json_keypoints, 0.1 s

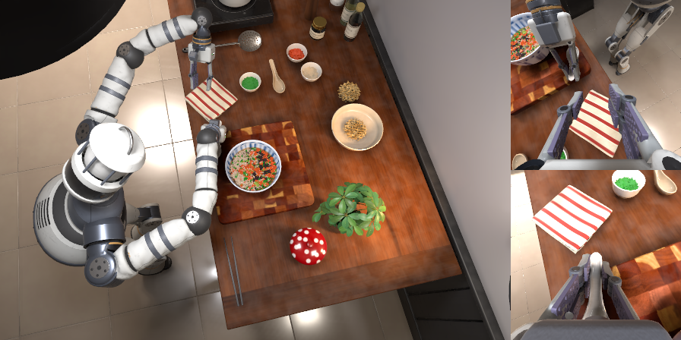R 458 244 66, 21 55 -81, 93 -36 0, 16. L 428 373 183, -19 -53 -83, -87 48 -11, 43. Camera 423 -422 1382, 10 33 -94, 98 -22 2
{"right": {"points": [433.6, 178.7, 163.6, 441.5, 250.7, 66.3, 475.4, 237.9, 66.2]}, "left": {"points": [450.0, 435.9, 282.2, 400.1, 387.9, 179.3, 455.1, 357.8, 185.9]}}

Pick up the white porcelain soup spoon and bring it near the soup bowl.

{"right": {"points": [433.7, 178.0, 160.8, 449.1, 247.0, 63.3, 468.2, 239.7, 63.3]}, "left": {"points": [450.1, 435.7, 282.1, 400.2, 387.7, 179.3, 455.1, 357.6, 185.9]}}
